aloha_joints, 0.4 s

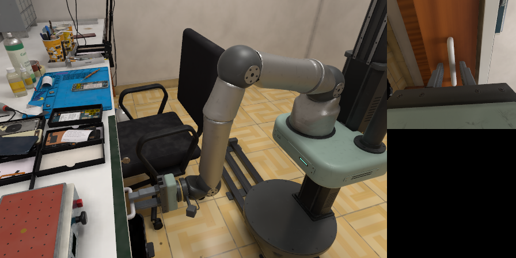R joints -13 65 -1 111 13 -85 -90, 678 91 36, 100 0 0, 0 0 100, 33. Torso joints 348. Camera 661 589 614, -25 -78 -57, -95 30 0
[-0.235, 1.137, -0.020, 1.931, 0.229, -1.490, -1.568, 0.30, 0.348]

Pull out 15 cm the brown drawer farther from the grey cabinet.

[-0.233, 1.141, -0.025, 1.899, 0.223, -1.461, -1.572, 0.30, 0.348]
